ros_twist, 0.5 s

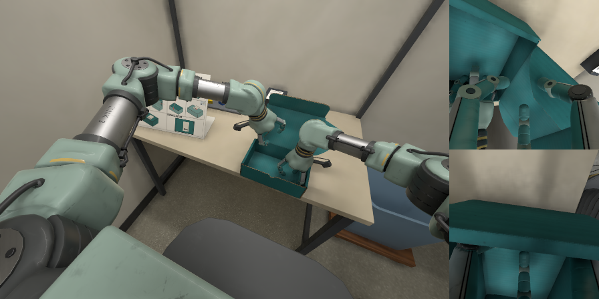R 573 -39 16, 4 2 -100, -91 40 -3, 41, tips 0 -29 145, 26 16 144, -22 13 145. L 625 88 154, 49 -28 -83, 56 83 4, 51, tips 0 32 146, 30 -17 147, -29 -17 146. Base. Camera 94 36 595, 62 29 -73, 42 -91 0

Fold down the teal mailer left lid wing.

right_twist: {linear: {x: 0.000, y: 0.000, z: 0.000}, angular: {x: 0.00, y: 0.00, z: 0.00}}
right_gripper: {position: 0.048}
right_thumb: {thumb_x: 0.000, thumb_y: 0.000, thumb_z: 0.000}
right_index: {index_x: 0.000, index_y: 0.000, index_z: 0.000}
right_middle: {middle_x: 0.000, middle_y: 0.000, middle_z: 0.000}
left_twist: {linear: {x: 0.039, y: -0.024, z: -0.023}, angular: {x: -0.04, y: -0.07, z: 0.07}}
left_gripper: {position: 0.051}
left_thumb: {thumb_x: 0.000, thumb_y: 0.005, thumb_z: 0.001}
left_index: {index_x: 0.000, index_y: 0.000, index_z: 0.000}
left_middle: {middle_x: 0.000, middle_y: 0.000, middle_z: 0.000}
cmd_vel: {linear: {x: 0.000, y: 0.000}, angular: {z: 0.000}}
